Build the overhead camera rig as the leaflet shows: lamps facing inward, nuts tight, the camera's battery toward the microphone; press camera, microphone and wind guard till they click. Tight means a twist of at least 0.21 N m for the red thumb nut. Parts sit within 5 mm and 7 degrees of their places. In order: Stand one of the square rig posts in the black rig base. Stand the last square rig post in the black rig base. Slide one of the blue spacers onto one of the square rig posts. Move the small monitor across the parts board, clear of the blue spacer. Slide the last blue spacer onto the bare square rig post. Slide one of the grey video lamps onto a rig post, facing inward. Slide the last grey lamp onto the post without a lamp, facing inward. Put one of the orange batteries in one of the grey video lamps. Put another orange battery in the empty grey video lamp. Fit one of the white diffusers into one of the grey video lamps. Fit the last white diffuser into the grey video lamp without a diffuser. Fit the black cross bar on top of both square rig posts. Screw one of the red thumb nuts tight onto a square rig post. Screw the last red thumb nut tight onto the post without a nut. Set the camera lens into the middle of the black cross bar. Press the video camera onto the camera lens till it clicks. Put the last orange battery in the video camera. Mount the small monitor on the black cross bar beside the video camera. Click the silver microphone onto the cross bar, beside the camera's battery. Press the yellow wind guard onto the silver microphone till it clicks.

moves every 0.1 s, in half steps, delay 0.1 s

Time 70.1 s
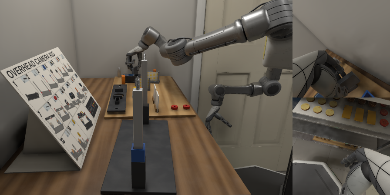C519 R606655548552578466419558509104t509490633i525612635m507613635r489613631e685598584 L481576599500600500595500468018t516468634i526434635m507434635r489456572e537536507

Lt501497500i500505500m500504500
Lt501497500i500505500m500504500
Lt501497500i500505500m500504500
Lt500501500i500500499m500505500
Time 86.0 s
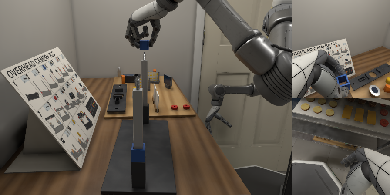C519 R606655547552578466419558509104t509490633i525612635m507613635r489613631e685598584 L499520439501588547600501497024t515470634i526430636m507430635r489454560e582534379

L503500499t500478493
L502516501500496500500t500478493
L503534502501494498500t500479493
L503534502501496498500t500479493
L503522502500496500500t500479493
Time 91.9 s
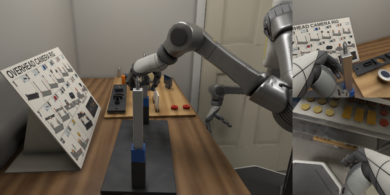C519 R606655547552578466419558509104t509490633i525612635m507613635r489613631e685598584 L499551435499588547600500502044t514480634i526419636m508419636r489455565e596551381

L504390505t498510500i499490500m499489500r500501506
L506392513501504498500t498510500i500490500m500489500
L512410535501514498500t498511500i500490500m500489500
L517432561500526500500t498511500i500489500m500489500r500500501
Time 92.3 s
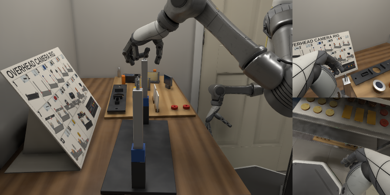C519 R606655547552578466419558509104t509490633i525612635m507613635r489613631e685598584 L500529439501588547600500498071t511493634i526406636m507405636r489456571e587538378

L521468579500534500500
L525502589500538500500i500496499
L525522591500538500500
L525528591502538501500
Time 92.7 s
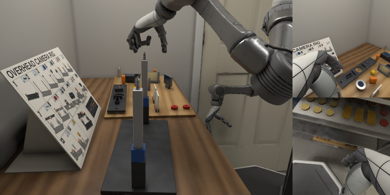C519 R606655547552578466419558509104t509490633i525612635m507613635r489613631e685598584 L505527457514589544596499471086t510500634i526398635m507398636r489457571e578533380

L525530591502538501500
L526532594502538501500
L523534595502536501500
L517534593503536499500e448506537
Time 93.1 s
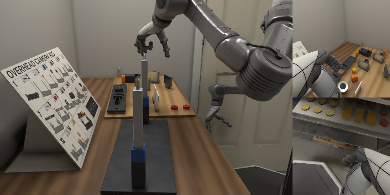C519 R606655547552578466419558509104t509490633i525612635m507613635r489613631e685598584 L511535480527589537582499443086t510500634i526398635m507398636r489457571e570532385

L511534592503538499500e443512545
L504538593502538501500e437514556
L494542594502536501500
L485544593502536501500
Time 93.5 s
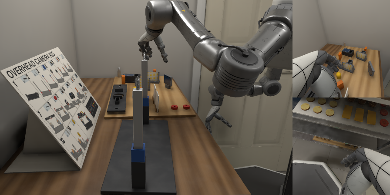C519 R606655547552578466419558509104t509490633i525612635m507613635r489613631e685598584 L511543497536588529565499424086t510500634i526398635m507398636r489457571e556534397

L477544591503536502500
L472546590503536502500
L471548592502538501500
L470548594502538501500
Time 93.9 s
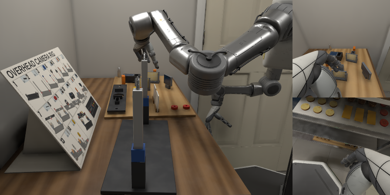C519 R606655547552578466419558509104t509490633i525612635m507613635r489613631e685598584 L505553515544588519541499409086t510500634i526398635m507398636r489457571e541540417

L471548597501536503500
L470548594501536503500
L474544584501534503500
L480540574501528503500
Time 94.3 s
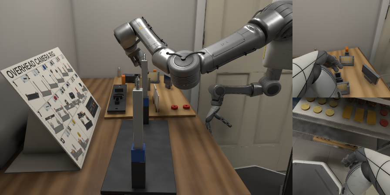C519 R606655548552578466419558509104t509490633i525612635m507613635r489613631e685598584 L498563534548588506514500401086t510500634i526398635m507398636r489457571e532542443

L485530561501522503500
L490522545501518503500
L495514527501510503500
L500504512501504503500
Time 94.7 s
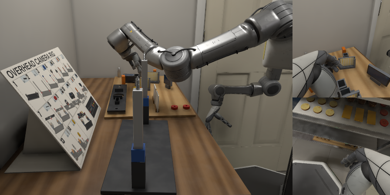C519 R606655548552578466419558509104t509490633i525612635m507613635r489613631e685598584 L495569544548588500501500400086t510500634i526398635m507398636r489457571e529541458

hold
hold
hold
hold
L502516501i500504501m500502500
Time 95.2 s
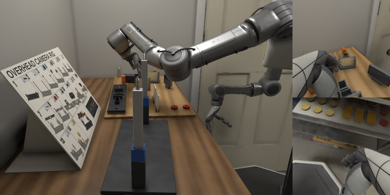C519 R606655547552578466419558509104t509490633i525612635m507613635r489613631e685598584 L494569544547588500500500400086t510500634i526398635m507398636r489457571e529541458

L502534501499498502500t501497500i500506501m500505500
L503540499i500505500
L501536498m500505500
L503528499t500497500i500502500m500505500
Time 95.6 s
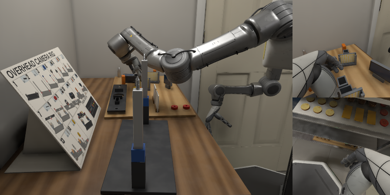C519 R606655548552578466419558509104t509490633i525612635m507613635r489613631e685598584 L494576544547588500501500400078t511497634i526404636m507402636r489457571e530544458

L503520499i500504500m500505500
L502510501t500497500i500504500m500505500
Lt501497500i500504500m500505500
Li500504500m500505500
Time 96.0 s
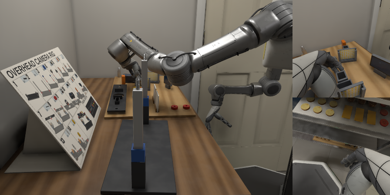C519 R606655547552578466419558509104t509490633i525612635m507613635r489613631e685598584 L494580544547588500501500400069t511494634i526408636m507410636r489457571e531545459

L503496499t501497500i500505500m500505500
Lt501496500i500504500m500505500
Li500505500m500502500
Lt501496500i500505500m500500499
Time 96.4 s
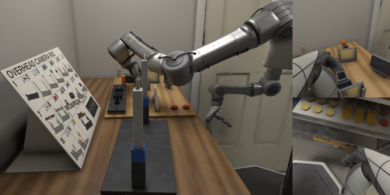C519 R606655548552578466419558509104t509490633i525612635m507613635r489613631e685598584 L494580544547588500501500400061t512491634i526413636m507414636r489457571e531545459

Lt501496500i500505500
Lt500499500i500501500m500501500
Lt500490499i499505499m500506499r500500499
Lt501481498i499509498m500510498r500500497
Lt502475496i499513498m500512497
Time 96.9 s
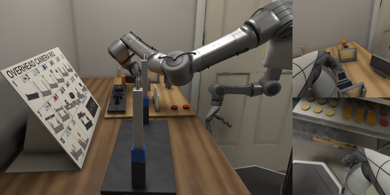C519 R606655547552578466419558509104t509490633i525612635m507613635r489613631e685598584 L494580544547588500501500400056t512488634i525416635m507416635r489456570e531545459

L503494499t501476496r500500497
L504482500t502474496i499514498m500513497r500500497
L503468499t501475496r500500497
L502450497500498500500t501475496r500499497
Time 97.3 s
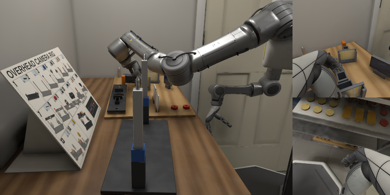C519 R606655547552578466419558509104t509490633i525612635m507613635r489613631e685598584 L494577544547588500501500400055t512487634i526416635m507416635r489456566e530544458

L500436488500494500500t501474496r500499497
L494434462500482500500t502474496r500499497
L490438434500470500500t502474496r500499497
L489450419500466500500t502474496
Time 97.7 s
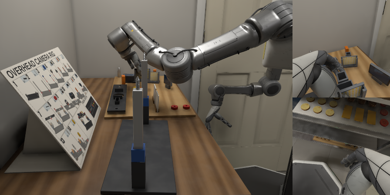C519 R606655548552578466419558508104t509490633i525612635m507613635r489613631e685598584 L493564536546589507514500401055t512487634i526417635m507416635r489455562e530541447

L489462419501464498500t502474496r500499498
L488468421501464498500t502474496r500499499
L488468421500464500500t502474496
L488468421498464499500t502474496
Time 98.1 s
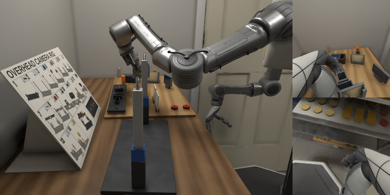C519 R606655547552578466419558509104t509490633i525612635m507613635r489613631e685598584 L489556519542589519541501409055t512487634i526417635m507416635r489454560e536539427

L488468421499464497500t502474496
L488468421501464498500t502474496
L490468422500464500500t502474496
L490468422500464500500t502474496
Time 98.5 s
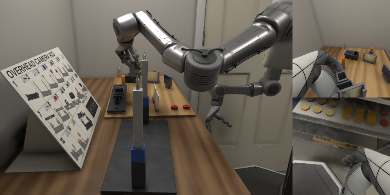C519 R606655547552578466419558509104t509490633i525612635m507613635r489613631e685598584 L486550502535588531565500424055t512487634i526417635m507416635r489454560e545535410

L490468422500464500500t502474496
L490468422498464499500t502474496
L490468422498464499500t502474496
L490470422500464500500t502474496
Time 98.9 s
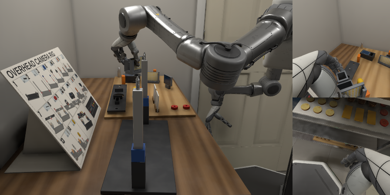C519 R606655547552578466419558509104t509490633i525612635m507613635r489613631e685598584 L483543485526588539584500445055t512487634i526417635m507416635r489454560e554529396

L490468422500464500500t502474496
L492468423498464499500t502474496e536488466
L490468422498464499500t502474496e533492471
L492470423500464500500t502474496e535494472
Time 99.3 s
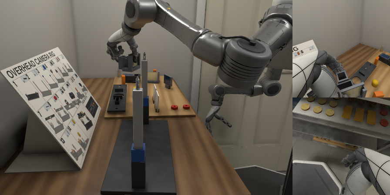C519 R606655547552578466419558509104t509490633i525612635m507613635r489613631e685598584 L480537467514588545596500471055t512487634i526417635m507416635r489454560e563526388

L493470424500464500500t502474496
L498472425498464499500t502474496
L502474425498464499500t502474496
L509476426498464499500t502474496
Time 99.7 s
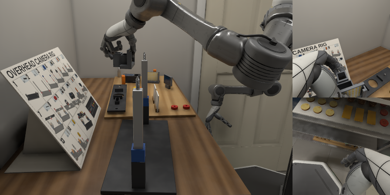C519 R606655547552578466419558509104t509490633i525612635m507613635r489613631e685598584 L478531451501588548600500498055t512487634i526417635m507416635r489454560e571526382

L513478426498464499500t502474496
L517478427498464499500t502474496
L520480426498462499500t502474496m499513497
L522482427498462499500t502474496
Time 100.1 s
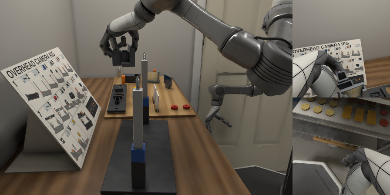C519 R606655547552578466419558509104t509490633i525612635m507613635r489613631e685598584 L480526434487588546596500526055t512487634i526417635m507416635r489454560e579528378

L524482428498464499500t502474496
L522484427498464499500t502474496
L522482427498464499500t502474496
L524482428498464499500t502474496
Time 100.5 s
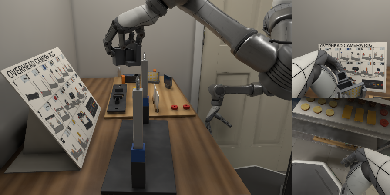C519 R606655547552578466419558509104t509490633i525612635m507613635r489613631e685598584 L484522418475588541586501552055t512487634i526417635m507416635r489454560e584529376

L524482428499462497500t502474496
L522482427499462497500t502474496
L522482427498462499500t502474496
L524484428498464499500t502474496
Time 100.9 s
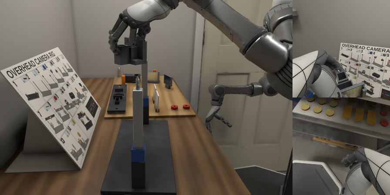C519 R606655547552578466419558509104t509490633i525612635m507613635r489613631e685598584 L488519401465588532567500574055t512488634i526417635m507416635r489454560e588529375

L522482427499464497500t502474496e509488493
L521482429499462497500t502474496e510484492
L523484430498462499500t502474496e506486494
L521482429498462499500t502474496e510480492
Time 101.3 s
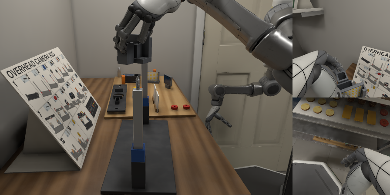C519 R606655547552578466419558509104t509490633i525612635m507613635r489613631e685598584 L492515385457588521545500590055t512488634i526417635m507416635r489454560e590527373

L522482427499462497500t502474496e518464485
L522484427501464498500t502474496e517466487
L523486430500464500500t502474496e513466489
L518490438498466499500t502474496e516462489
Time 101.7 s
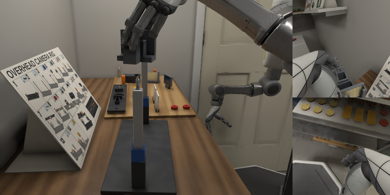C519 R606655547552578466419558509104t509490633i525612635m507613635r489613631e685598584 L496512369453588509518499598055t512488634i526417635m507416635r489454560e594520370

L516498449498472499500t502474496e511476493
L511510465498482499500t502474496e506494497
L508522482500490500500t502474496e508504498
L507516492500494500500t502474496e504510500
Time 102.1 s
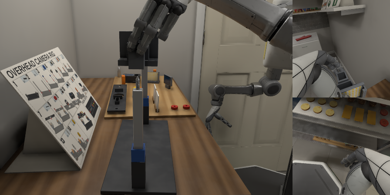C519 R606655547552578466419558509104t509490633i525612635m507613635r489613631e685599584 L498515360453588502503499600055t512488634i526417635m507416635r489454560e596517369

Lt502474496e499506502
Lt502474496
Lt502474496
L502500501t502474496
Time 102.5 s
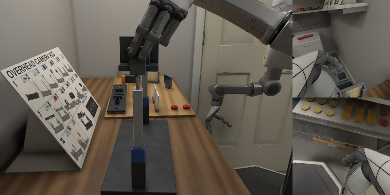C519 R606655548552578466419558509104t509490633i525612635m507613635r489613631e685598584 L498515360453588501502500600055t512488634i526417635m507416635r489454560e596518369

L502516501500502500500t502474496
L503530502t502474496
L502530504500502500500t502474496
L502520504t502474496
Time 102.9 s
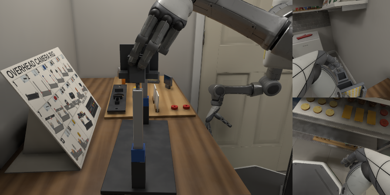C519 R606655547552578466419558509104t509490633i525612635m507613635r489613631e685598584 L498521360453588502504500600055t512488634i526417635m507416635r489454560e598521369

L503508502t502474496
Lt502474496
Lt502474496
Lt502474496
L504498500t502474496
L504500500t502474496
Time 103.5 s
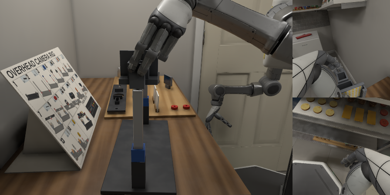C519 R606655547552578466419558509104t509490633i525612635m507613635r489613631e685598584 L498522360453588502504500600055t512488634i526417635m507416635r489454560e598522369

L504500500502502501500t502474496
L504504500t502474496e505502499
L504506500t502474496e506496497
L503508502t502474496e503500499
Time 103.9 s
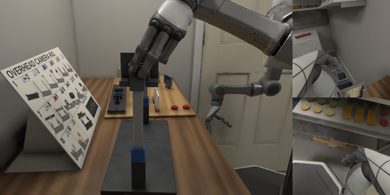C519 R606655547552578466419558509104t509490633i525612635m507613635r489613631e685599584 L498524360453588503505499600055t512488634i526417635m507416635r489454560e600522369

L503506502t502474496
Lt502474496
Lt502474496
Lt502474496
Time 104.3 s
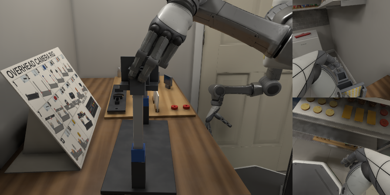C519 R606655547552578466419558509104t509490633i525612635m507613635r489613631e685598584 L498525360453588503505499600055t512488634i526417635m507416635r489454560e600523369

Lt502474496
L502500501t502474496
L502512501t502474496
L503528499500498500500t502474496
L504548500t502474496
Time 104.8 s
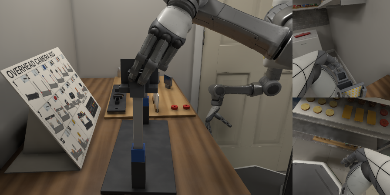C519 R606655547552578466419558509104t509490633i525612635m507613635r489613631e685598584 L498528360453588503504499600055t512488634i526417635m507416635r489454560e601525369

L504562500t502474496
L502570501t502474496
L502574501t502474496
L504568500t502474496
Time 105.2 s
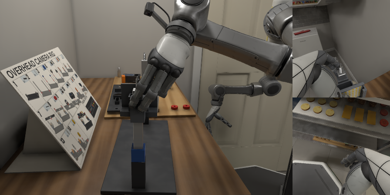C519 R606655547552578466419558509104t509490633i525612635m507613635r489613631e685598584 L498544360454589502504499600055t512488634i526417635m507416635r489454560e604532371

L504556500t502474496
L503540502t502474496
L503526502500498500500t502474496
L504514500t502474496
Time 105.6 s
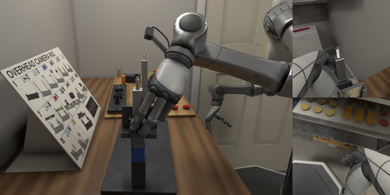C519 R606655547552578466419558509104t509490633i525612635m507613635r489613631e685598584 L498554360454589502503499600055t512487634i526417635m507416635r489454560e606538372

Lt502474496
Lt502474496
Lt502474496
L502496501t502474496
L502500501t502474496
L502504501t502474496
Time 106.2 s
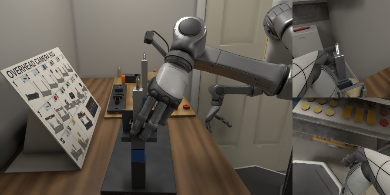C519 R606655547552578466419558509104t509490633i525612635m507613635r489613631e685598584 L498555360454589502503499600055t512488634i526417635m507416635r489454560e606538372

L504508500t502474496
L504510500t502474496
L503498499t502474496
Lt502474496
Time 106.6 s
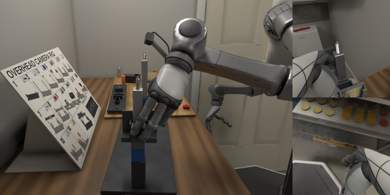C519 R606655548552578466419558509104t509490633i525612635m507613635r489613631e685598584 L498556360453588502503500600055t512487634i526417635m507416635r489454560e606538373

Lt502474496
Lt502474496
Lt502474496
L502498501t502474496
Lt502478497i499511498m499511498
Lt501491499i499505499m500505499
L502496501t500501500i500499500m501500500
Lm500499500
L503494502i500499500
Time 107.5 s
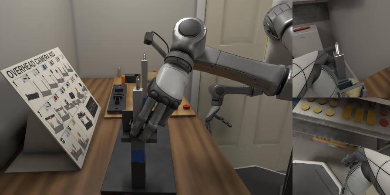C519 R606655547552578466419558509104t509490633i525612635m507613635r489613631e685598584 L498556360454589502503499600058t512490634i526415635m507415635r489454560e606538373

L503478502t500499500i500499500m500499500
L503458499t500501500i500498500m500498500
L503432499t499505500i500493500m500492500r500501502
L503414502t499508500i500490500m500490500r500501505e480460491
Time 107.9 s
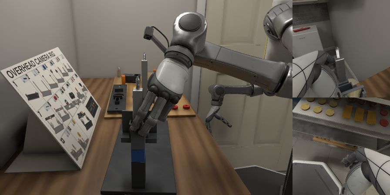C519 R606655547552578466419558509104t509490633i525612635m507613635r489613631e685598584 L498550360454589502503499600061t512491634i526414635m507413635r489454560e604536372

L503402502t499509500i500488500m500489500r500503507e476452490
L502394501t499509500i500489500m500489500r500502507e469452493
L501390503i500492500m500492500r500501505e465450496
L501390505500502500500t500502500r500500503e467448497
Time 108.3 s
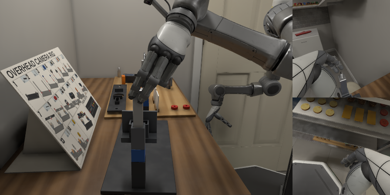C519 R606655547552578466419558509104t509490633i525612635m507613635r489613631e685598584 L498528360453588502503499600087t510502634i526399635m507399635r489457569e598525370

L500396523499506502500r500500502e478434494
L496410546499510502500e476440497
L493442575500518504500e474476505
L489478593501524505500e480500507
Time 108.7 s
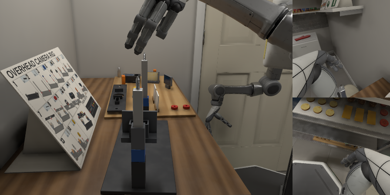C519 R606655547552578466419558509104t509490633i525612635m507613635r489613631e685598584 L497508368453588505509499600090t510502634i526396635m507396635r489457571e592515370

L488504600501524505500
L489518602501526505500
L488524604503526506500
L489526605503526506500
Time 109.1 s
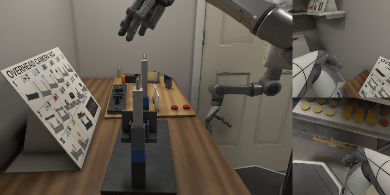C519 R606655547552578466419558509104t509490633i525612635m507613635r489613631e685598584 L493510393450585515530500596090t510502634i526396635m507396635r489457571e589516371

L490524603503526506500e488502505
L489524602503526506500e485496505
L488524604504528505500e483498506
L488524604506528506500e479496508
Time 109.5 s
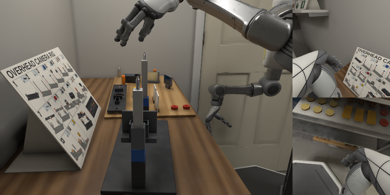C519 R606655547552578466419558509104t509490633i525612635m507613635r489613631e685598584 L490515413450583524545501589090t510502634i526396635m507396635r489457571e585515373

L488526604506526506500
L489524602506526506500
L488524604506528506500
L489524602506528506500
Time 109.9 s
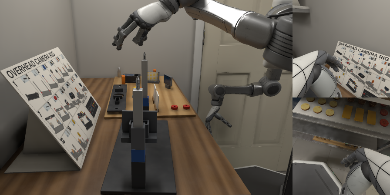C519 R606655547552578466419558509104t509490633i525612635m507613635r489613631e685599584 L486521439454580537563500577090t510502634i526396635m507396635r489457571e579512375

L490526603507526504500e468470516
L495528604507526504500e464464518
L500528602506526506500e466466519
L505530603507526504500
